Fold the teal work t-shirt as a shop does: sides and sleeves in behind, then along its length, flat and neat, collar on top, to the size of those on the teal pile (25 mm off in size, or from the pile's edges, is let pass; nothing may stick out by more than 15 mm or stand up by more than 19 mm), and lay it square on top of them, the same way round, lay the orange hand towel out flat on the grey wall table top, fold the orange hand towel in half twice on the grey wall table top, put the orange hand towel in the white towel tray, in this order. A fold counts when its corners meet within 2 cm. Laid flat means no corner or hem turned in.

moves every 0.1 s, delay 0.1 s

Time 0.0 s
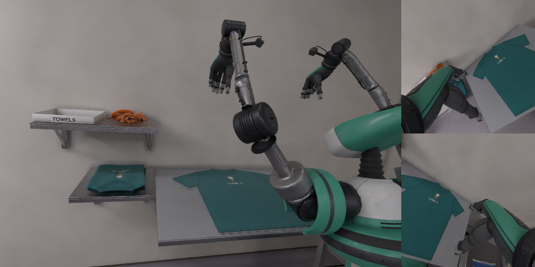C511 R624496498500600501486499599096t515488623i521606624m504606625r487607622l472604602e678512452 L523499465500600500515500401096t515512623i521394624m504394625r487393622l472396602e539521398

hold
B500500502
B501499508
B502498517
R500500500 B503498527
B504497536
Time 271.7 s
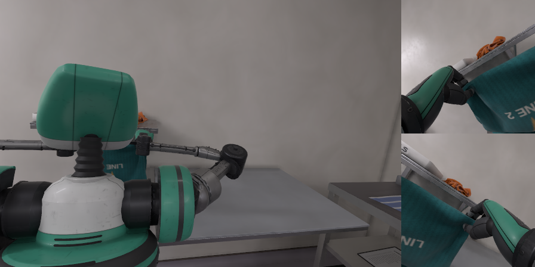C511 R435568494478568569488427568003t515542623i522560626m504560626r487555623l473555609e535562444 L383570480487568572524573436000t519456623i516440626m503444625r487450622l473448609e321555386

R498486496495499499500 L497485495495500499500
R497480494493499498500 L496479493493501498500
R496473492491499498500 L495472491491501498500
R494469490489499498500 L495470491489501498500
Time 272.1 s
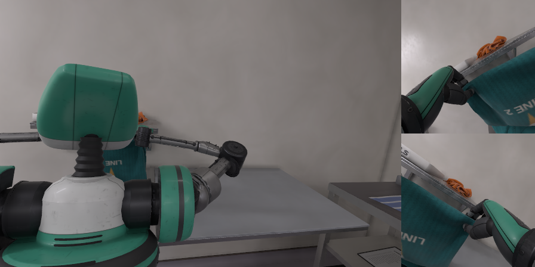C511 R434562492478574564485433573003t515542623i522560626m504560626r487555623l473555609e534559444 L382564478490574567525567430000t519456623i516440626m503444625r487450622l473448609e320553384

R495467490488500497500e487477501 L494467490488501498500e503484491
R495467490488499497500e485476500 L494467490488501497500e504484492
R495467490489499497500 L495467490489501497500e505485495
R495468490489499497500 L495469490489501497500e506487499
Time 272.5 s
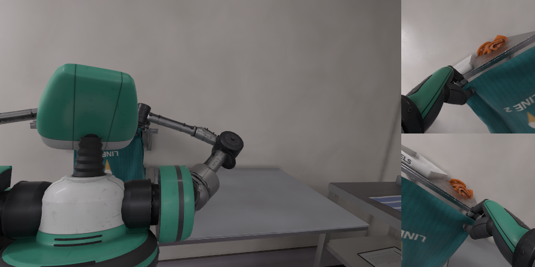C511 R432550487481584551482446582003t515542623i522559626m504560626r487554623l473555609e529551445 L379552473494584554527554420000t519457623i516440626m503444625r487450622l473448609e321548380

R495470491490499498500 L495471491489501498500e506487500
R496475493491500498500 L496475492491501498500
R497483495494500499500 L497483494494500498500
R498489497496500499500 L498489497496500499500
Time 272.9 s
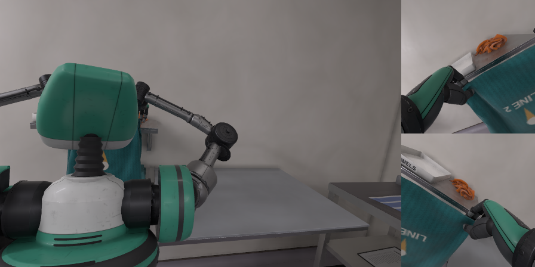C511 R431540484484591538479459589003t515541623i522559626m504560626r487554623l473555609e522543445 L378541469498591542527541413000t519457623i516440626m504445625r487450622l473448609e324543380

R499494498 L499495499
hold
hold
Lt500472485
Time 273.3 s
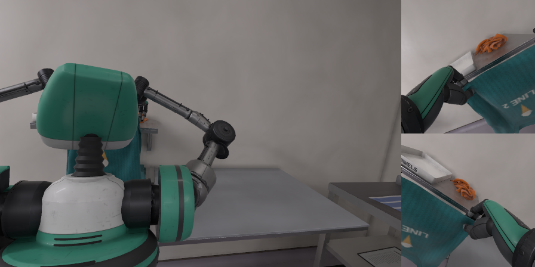C511 R430538483484592536479461590003t515541623i522559626m504560625r487554623l473555609e520541445 L378540469498592540527539412000t519457623i516440626m504445625r487450622l473448609e324542380

hold
hold
hold
hold
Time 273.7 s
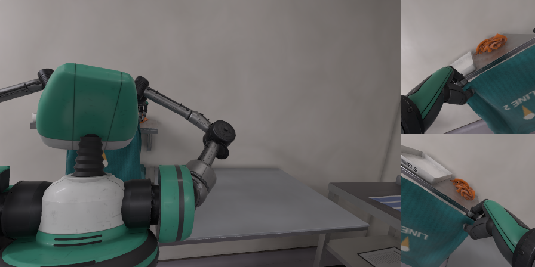C511 R430538483484592537479461590003t515541623i522559626m504560625r487554623l473555609e520541445 L378540469498592540527539412000t519457623i516440626m504445625r487450622l473448609e324542380

hold
hold
hold
hold
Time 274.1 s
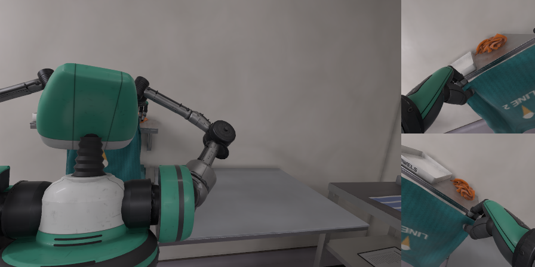C511 R430538483484592537479461590003t515541623i522559626m504560625r487554623l473555609e520541445 L378540469498592540527539412000t519457623i516440626m504445625r487450622l473448609e324542380

hold
hold
hold
hold
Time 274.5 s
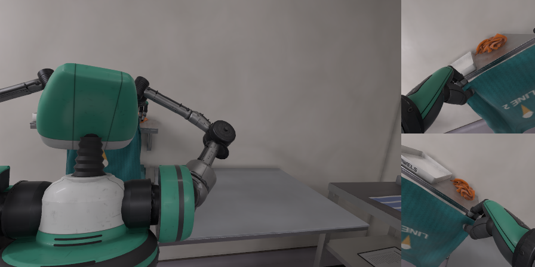C511 R430538483484592537479461590003t515541623i522559626m504560625r487554623l473555609e520541445 L378540469498592540527539412000t519457623i516440626m504445625r487450622l473448609e324542380

hold
hold
hold
hold
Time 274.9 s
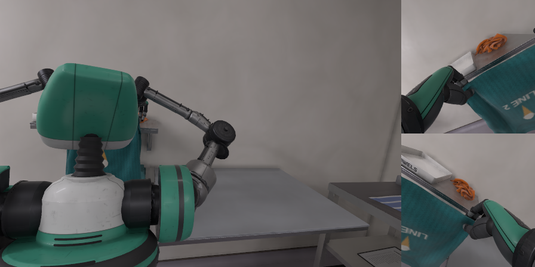C511 R430538483484592537479461590003t515541623i522559626m504560625r487554623l473555609e520541445 L378540469498592540527539412000t519457623i516440626m504445625r487450622l473448609e324542380

hold
hold
hold
hold
B500499500
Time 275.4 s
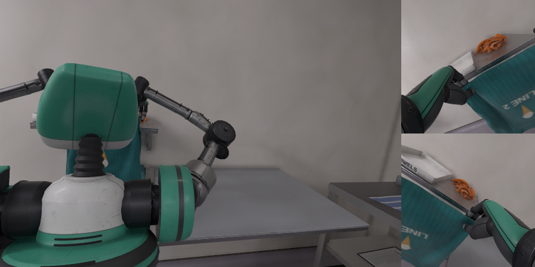C511 R430538483484592537479461590003t515541623i522559626m504560625r487554623l473555609e520541445 L378540469498592540527539412000t519457623i516440626m504445625r487450622l473448609e324542380

B500494500
B500487500
B501480499
B501473499
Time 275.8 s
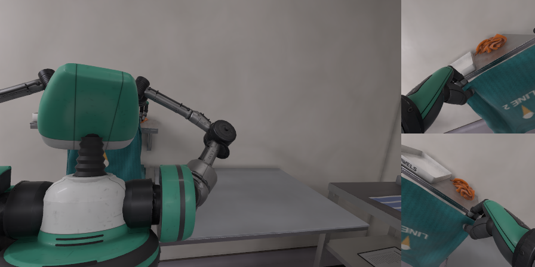C511 R432538483485592537479461589003t515541623i522559626m504560625r487554623l473555609e522541445 L379540469499592540527539412000t519457623i516440626m504445625r487450622l473448609e327542381

L503499500 B502466499
B502460499
B502455498
B502449499
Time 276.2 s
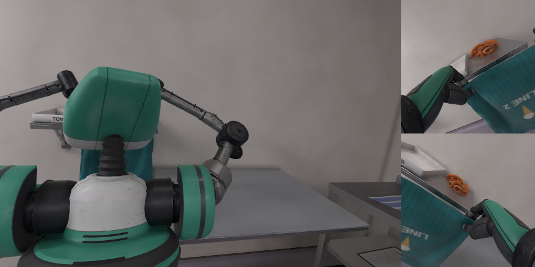C511 R445538487485592537479461590003t515541623i522559626m504560625r487554623l473555609e535541449 L392539473499592540527539412000t519457623i516440626m504445625r487450622l473448609e339542385

B502444499
B502439498
B502435498
B503432498
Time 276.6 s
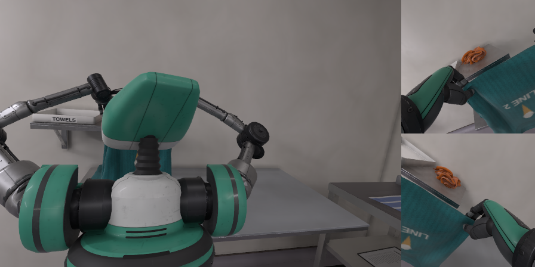C511 R467538494485592537480461590003t515541623i522559626m504560625r487554623l473555609e556541455 L414540480499592540526539412000t519457623i516440626m504445625r487450622l473448609e360542392

B503430498
B503428497
B503426498
B503425498
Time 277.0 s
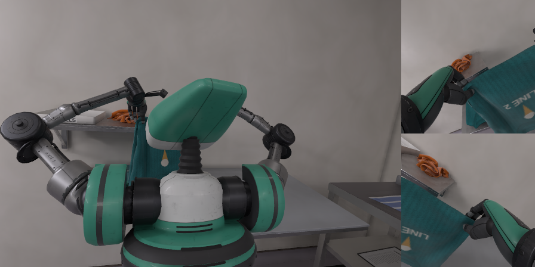C511 R495538502485592537480461590003t515541623i522559626m504560625r487554623l473555609e584541462 L442540489499592540526539412000t519457623i516440626m504445625r487450622l473448609e387542401

B503425498
B503426498
B503428498
B503431498
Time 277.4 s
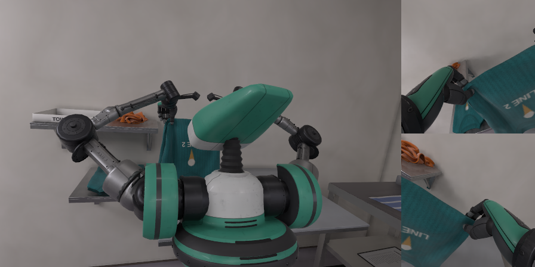C511 R525538510485592537481461590003t515541623i522559626m504560625r487554623l473555609e614541470 L472539497499592540525539411000t519457623i516440626m504445625r487450622l473448609e417542410

B502434498
B502437498
B502440498
B503445498
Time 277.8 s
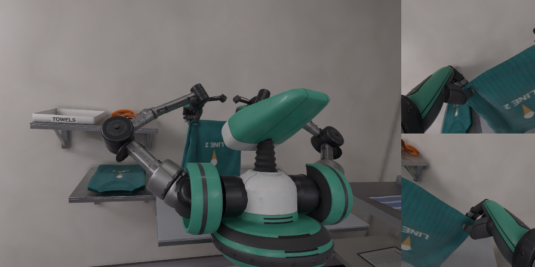C511 R552538518485592537481461590003t515541623i522559626m504560625r487554623l473555609e640541477 L499540505499592540525539411000t519457623i516440626m504445625r487450622l473448609e443542418

B502451499
B502457499
B501463499
B501469499
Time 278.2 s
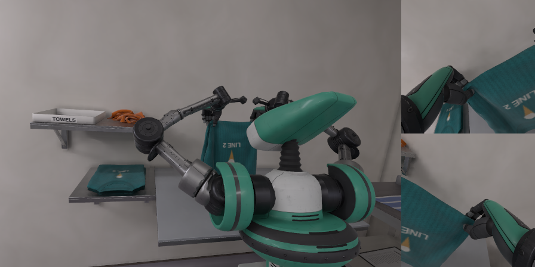C511 R572538523485592537482461590003t515541623i522559626m504560625r487554623l473555609e660541482 L519540511499592540524539411000t519457623i516440626m504445625r487450622l473448609e463542424

B501475499
B501482499
B501490499
hold
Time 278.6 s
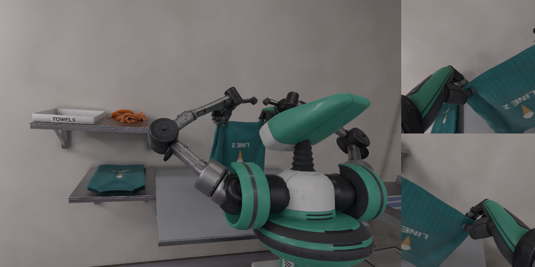C511 R583538526485592537482461590003t515541623i522559626m504560625r487554623l473555609e671541485 L530539514499592540524539411000t519457623i516440626m504445625r487450622l473448609e473542427

hold
hold
hold
hold
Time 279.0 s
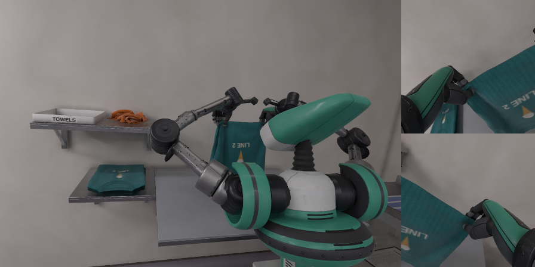C511 R583538526486592537482461590003t515541623i522559626m504560625r487554623l473555609e672541485 L530540514500592540524539411000t519457623i516440626m504445625r487450622l473448609e474542427

hold
hold
hold
hold
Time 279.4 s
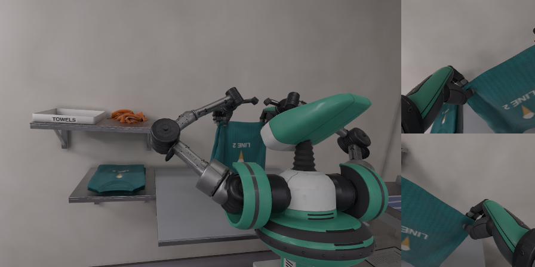C511 R583538526485592537482461590003t515541623i522559626m504560625r487554623l473555609e672541485 L530540514500592540524539411000t519457623i516440626m504445625r487450622l473448609e474542427

hold
hold
hold
R499501497 L499501497
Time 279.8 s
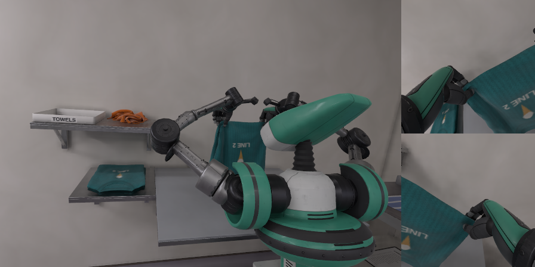C511 R583538526485592537482461590003t515541623i522559626m504560625r487554623l473555609e672541485 L530539514500592540524539411000t519457623i516440626m504445625r487450622l473448609e474542427

R499502495499500500500 L499502495
R498505491 L498505491499500499500
R497507488498500499500 L496507488498500499500
R495511485497500499500 L494511486497500499500
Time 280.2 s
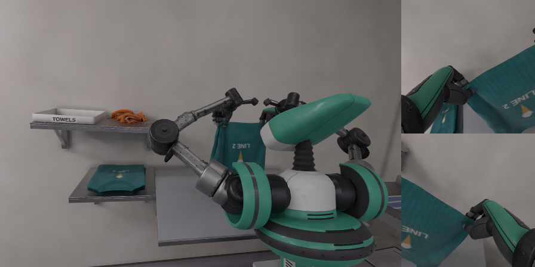C511 R583539525485592536482461590003t515541623i522559626m504560625r487554623l473555609e672541485 L530541512500592540524539411000t519457623i516440626m504445625r487450622l473448609e473542426

R494514485 L494513486497500500500
R494516488498500500500 L494516488
R495517492498500500500 L494517492498500500500
R494518496 L494518497
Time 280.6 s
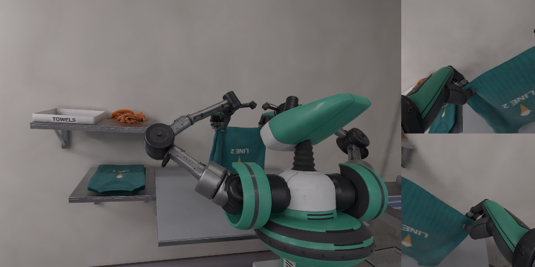C511 R581544519486593534482464592003t515541623i522559626m504560625r487554623l473555609e671542486 L528546507500593537525536410000t519457623i516440626m504445625r487450622l473448609e470546422

R494519501 L494519502
R494520508 L494520508
R494520514e499505503 L494520514
R493522518e498508505 L493521518
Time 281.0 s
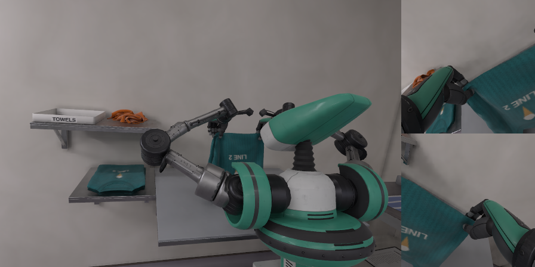C511 R579552519486594533482465592003t515541623i522559626m504560625r487554623l473555609e670545488 L525554507501593536525534409000t519457623i516440626m504445625r487450622l473448609e468550421

R493521520e496509506 L493521520
R493522520e497512507 L493521521
R495520520500500500500e498509505 L494521521e499505504
R496521519 L494520519e500504504
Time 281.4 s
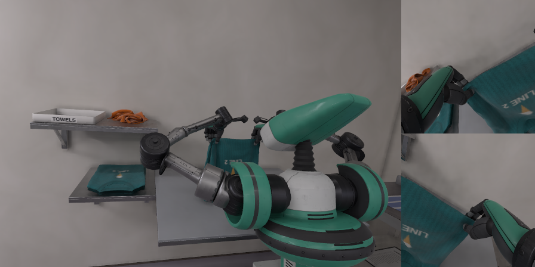C511 R575561527486594532482466592003t515541623i522559626m504560625r487554623l473555609e669548490 L522563515501594535524534409000t519457623i516440626m504445625r487450622l473448609e467553422

R496519517 L495519517
R496520516 L496520516
R495518517 L496519517
R496519518 L496518518
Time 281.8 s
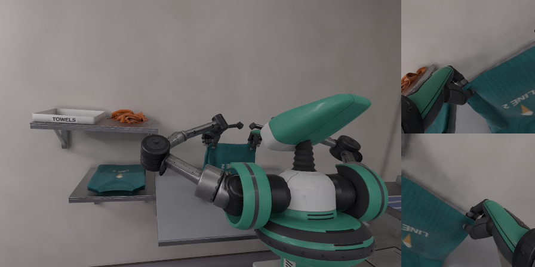C511 R573569535487594532481466592003t515541623i522559626m504560625r487554623l473555609e668552492 L520571522501594535525534409000t519457623i516440626m504445625r487450622l473448609e467556425

R496519517 L496519518
R496519517501500500500 L496518517501500500500
R495519517e496508504 L495518517
R495518517e496505503 L495518517
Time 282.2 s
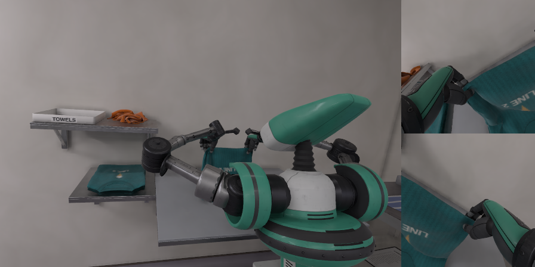C511 R571577542487594532481466592003t515541623i522559626m504560625r487554623l473555609e666556494 L518579530501594535524534409000t519457623i516440626m504445625r487450622l473448609e467558428

R496518517501500501500 L496518518501500500500
R497518518 L496519518
R496519518501500500500 L496518518502500500500
R496518518501500500500 L496518518
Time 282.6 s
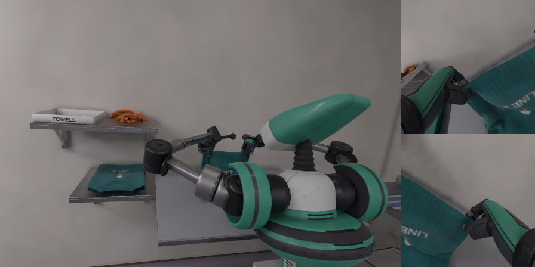C511 R569585549486593533481465592003t515541623i522559626m504560625r487554623l473555609e665559495 L516586537500593536524535410000t519457623i516440626m504445625r487450622l473448609e468560432

R496518517 L496518517e504502509
R496518517501500501500 L496518517501500500500
R496517518 L496516518
R496517517502500500500 L496518518501500500500
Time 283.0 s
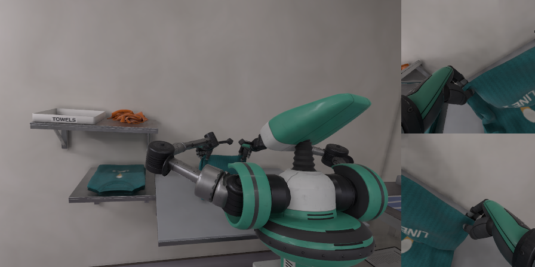C511 R567592557486593534481464591003t515541623i522559626m504560625r487554623l473555609e662563497 L514594544500593538524536410000t519457623i516440626m504445625r487450622l473448609e470562435

R496518517 L496517518
R497518517e492506503 L497518517501500500500
R497517518501500501500e492506503 L497517517502500500500
R497516518e492507503 L497517517
